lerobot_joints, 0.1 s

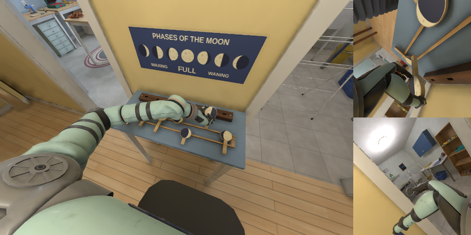R joints 9 130 27 134 -154 61 -6, 483 -225 1317, 80 59 -5, 59 -81 -3, 81, tips 13 -10 103, 18 89 104, 3 90 105. L joints 50 45 -52 116 63 -50 -81, 498 12 913, 87 -39 -29, 49 69 53, 34, tips 13 -7 105, 13 -69 105, 5 -37 53. Torso joints 232. Base. Head 20 46. Camera 138 27 1347, 54 23 -81, 34 -94 -5
{"right_j1.pos": 8.7, "right_j2.pos": 130.1, "right_j3.pos": 27.5, "right_j4.pos": 133.7, "right_j5.pos": -153.9, "right_j6.pos": 61.3, "right_j7.pos": -6.1, "right_grip.pos": 100, "right_thumb_x.pos": 12.6, "right_thumb_y.pos": -10.3, "right_thumb_z.pos": 103.3, "right_index_x.pos": 17.8, "right_index_y.pos": 89.0, "right_index_z.pos": 104.3, "right_middle_x.pos": 3.4, "right_middle_y.pos": 89.6, "right_middle_z.pos": 105.3, "left_j1.pos": 49.8, "left_j2.pos": 44.8, "left_j3.pos": -52.3, "left_j4.pos": 116.2, "left_j5.pos": 62.5, "left_j6.pos": -49.7, "left_j7.pos": -80.6, "left_grip.pos": 42, "left_thumb_x.pos": 12.7, "left_thumb_y.pos": -6.6, "left_thumb_z.pos": 104.6, "left_index_x.pos": 12.8, "left_index_y.pos": -68.8, "left_index_z.pos": 105.4, "left_middle_x.pos": 5.4, "left_middle_y.pos": -37.5, "left_middle_z.pos": 53.1, "t1.pos": 232.4, "forward.pos": 0.0, "left.pos": 0.0, "turn_left.pos": 0.0, "pan.pos": 19.8, "tilt.pos": 46.5}

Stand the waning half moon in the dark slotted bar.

{"right_j1.pos": 8.7, "right_j2.pos": 130.1, "right_j3.pos": 27.5, "right_j4.pos": 133.6, "right_j5.pos": -153.9, "right_j6.pos": 61.3, "right_j7.pos": -6.1, "right_grip.pos": 100, "right_thumb_x.pos": 12.6, "right_thumb_y.pos": -10.3, "right_thumb_z.pos": 103.3, "right_index_x.pos": 17.8, "right_index_y.pos": 89.0, "right_index_z.pos": 104.3, "right_middle_x.pos": 3.4, "right_middle_y.pos": 89.6, "right_middle_z.pos": 105.3, "left_j1.pos": 43.5, "left_j2.pos": 42.1, "left_j3.pos": -49.9, "left_j4.pos": 116.4, "left_j5.pos": 43.8, "left_j6.pos": -43.1, "left_j7.pos": -86.2, "left_grip.pos": 24, "left_thumb_x.pos": 13.3, "left_thumb_y.pos": -18.3, "left_thumb_z.pos": 104.1, "left_index_x.pos": 13.7, "left_index_y.pos": -58.1, "left_index_z.pos": 104.4, "left_middle_x.pos": 5.4, "left_middle_y.pos": -37.1, "left_middle_z.pos": 53.3, "t1.pos": 232.4, "forward.pos": 0.2, "left.pos": -0.1, "turn_left.pos": 0.0, "pan.pos": 19.8, "tilt.pos": 46.5}
